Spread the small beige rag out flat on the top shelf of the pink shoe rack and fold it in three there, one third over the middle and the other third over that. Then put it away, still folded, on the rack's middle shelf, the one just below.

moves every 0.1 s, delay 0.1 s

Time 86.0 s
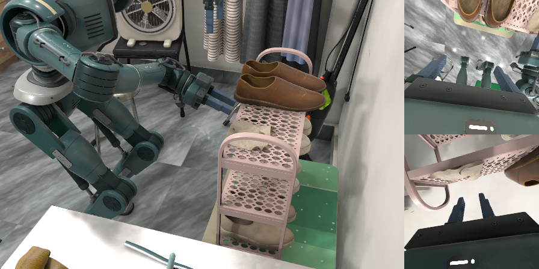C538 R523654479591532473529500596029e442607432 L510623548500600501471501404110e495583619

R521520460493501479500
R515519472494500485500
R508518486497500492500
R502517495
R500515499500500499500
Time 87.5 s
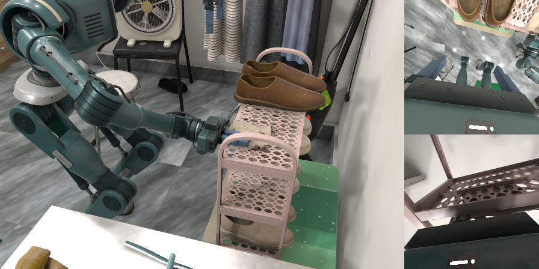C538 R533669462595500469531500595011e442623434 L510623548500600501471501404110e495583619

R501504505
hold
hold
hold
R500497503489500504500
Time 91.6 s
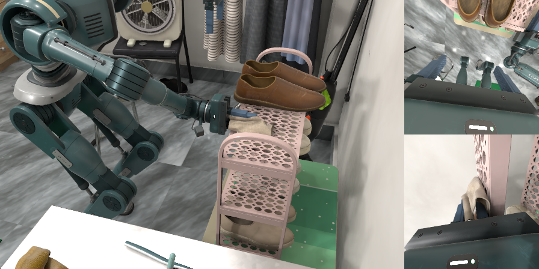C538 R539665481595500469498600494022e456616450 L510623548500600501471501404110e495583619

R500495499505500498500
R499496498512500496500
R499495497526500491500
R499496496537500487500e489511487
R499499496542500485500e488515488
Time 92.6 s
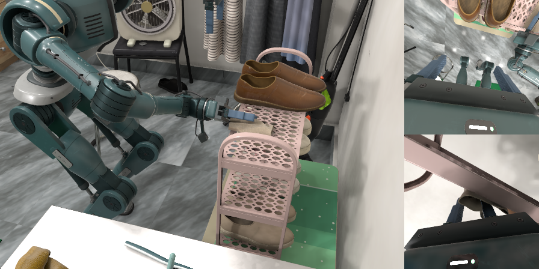C538 R538662479595500469526557578038e448626442 L510623547500600501471501404110e495583619

R499508500532501489500
R500510501529500490503e494515503
R500511501526500491500e496513504
R500510502523500492509
R501507503513500495500
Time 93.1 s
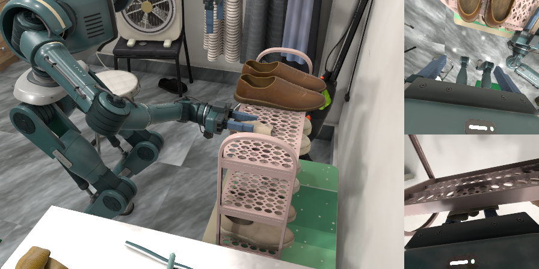C538 R539666479595500469531499595041e443635442 L510623547500600501471501404110e495583619

R502502505503500499509
R501503505498500501500
R501503503497500501500
R501503503
hold
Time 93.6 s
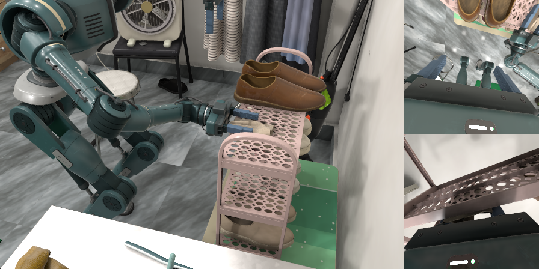C538 R539668481595500469531489594058e444638444 L510623547500600501471501404110e495583619

hold
hold
R499491501
R498480501500500501500
R494472499500500504500
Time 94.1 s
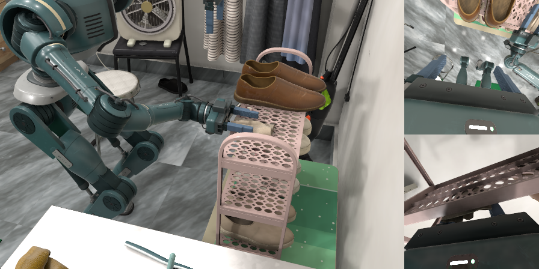C538 R539665481595500469531489595058e444637444 L510623547500600501471501404110e495583619

R487473499501500509494
R472477498502498519500e489471475
R460483498502497527493e485464471
R463489500501496525500e486472478
R474496501501497518500e491481487
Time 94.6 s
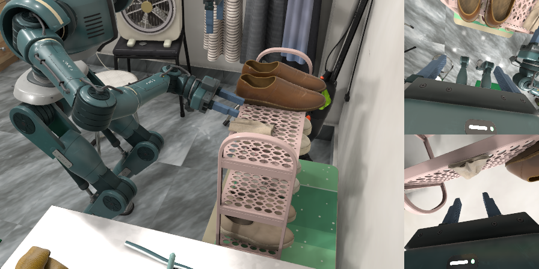C538 R526653481592529473530497595050e439624433 L510623547500600501471501404110e495583619

R487500500500499510500e496491494
hold
hold
R500500500
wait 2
R507502498500500495491
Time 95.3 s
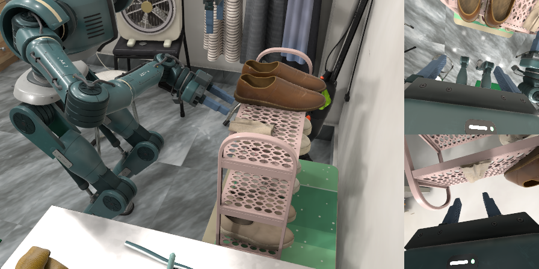C538 R521652481588540474528500596050e437620429 L510623547500600501471501404110e495583619

R516505495500500490471
R527510492499502484500
R534512491498503479473
R532514492498502479500
R526514493498501482489
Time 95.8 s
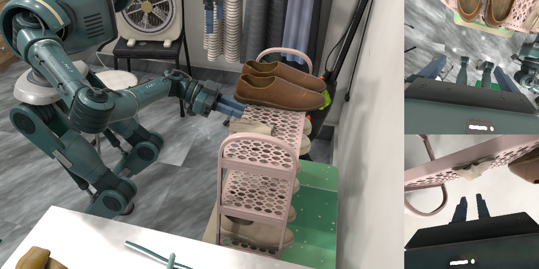C538 R531656478594520471530495595018e439627433 L510623547500600501471501404110e495583619

R517514496499501488500
R509515498499501494500
R503515499
R501515500500500499500
R500514500
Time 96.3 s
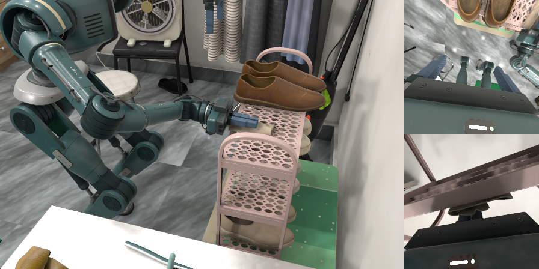C538 R540664476595502469531491595004e441636440 L510623547500600501471501404110e495583619

R500514500
R500509501
hold
hold
R500504503498500502513
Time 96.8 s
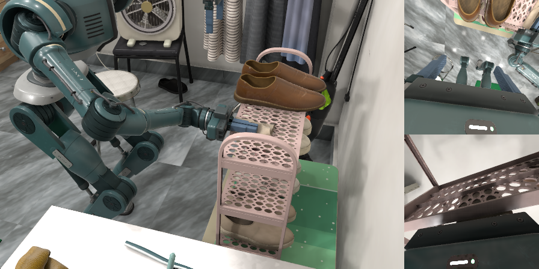C538 R540668476595501469531491595004e441638441 L509623548500600501471501404110e495583619

R501504506496500502526e505498504
R502504508497500502500e507498506
R502504507498500501526
R501504506498500501500
R501504505499500501521
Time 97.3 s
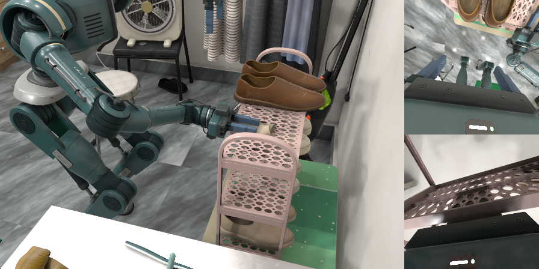C538 R541668479595501469531496595034e443637443 L510623548500600501471501404110e495583619

R502504505499500501500
R501504505
R500504504
R500502502
R500490501
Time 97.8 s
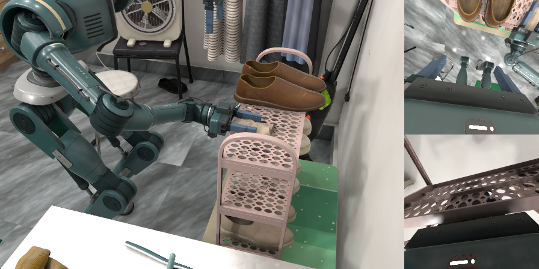C538 R542668481595501469531498595055e445638445 L510623548500600501471501404110e495583619

R498477500501500501497
R491471500502500505500
R481475500503499511495
R469480500505499518500e488475475
R461485501506498524500e486473475
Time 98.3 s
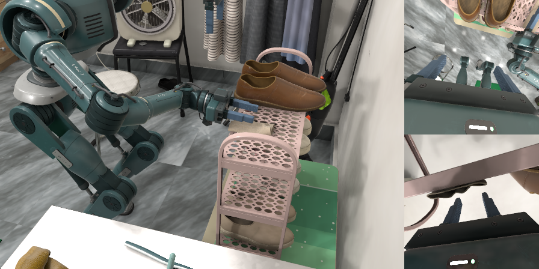C538 R537658482595510470530498595047e443632439 L510623547500600501471501404110e495583619

R465491502505498521500e489476481
R475496501504499515500e493485489
R488499500502500508500
hold
hold
